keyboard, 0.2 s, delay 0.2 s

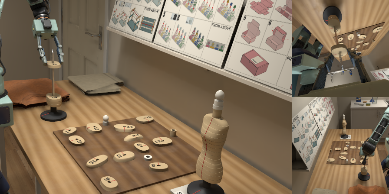R -362 379 1464, 35 72 -60, 86 0 50, 55. Base. Camera 634, 2 33 94, 100 -7 0

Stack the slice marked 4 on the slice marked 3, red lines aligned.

> f37 x5
